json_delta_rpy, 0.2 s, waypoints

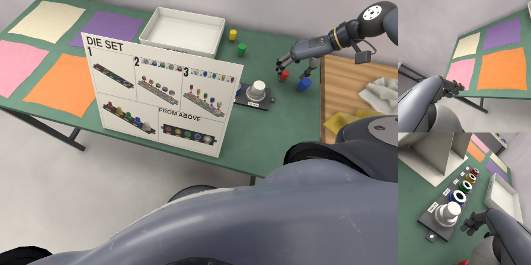R 402 -462 104, 1 0 -100, 56 83 0, 58, tips 15 10 124, 24 83 125, 6 83 125, -10 40 66, -22 39 60. L 455 435 333, 0 0 -100, -100 0 0, 96, tips 15 12 123, 21 -106 124, 4 -106 125, -13 -107 122, -28 -104 102. Base. Head -20 66. Camera 106 -20 575, 38 -14 -91, -34 -94 0

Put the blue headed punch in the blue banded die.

{"right": {"position": {"x": -11.5, "y": -65.3, "z": -6.3}, "rotation": {"roll": -0.1, "pitch": 0.1, "yaw": -0.3}, "thumb": {"thumb_x": 0.1, "thumb_y": -0.4, "thumb_z": 0.1}, "index": {"index_x": 0.0, "index_y": 0.2, "index_z": 0.0}, "middle": {"middle_x": 0.0, "middle_y": 0.1, "middle_z": 0.0}, "ring": {"ring_x": 0.0, "ring_y": -0.4, "ring_z": -0.5}, "little": {"little_x": 0.1, "little_y": 0.2, "little_z": -1.0}}, "left": {"position": {"x": 0.0, "y": -0.2, "z": -0.1}}, "base": {"forward": 0.2, "left": 0.0, "turn_left": 0.1}}
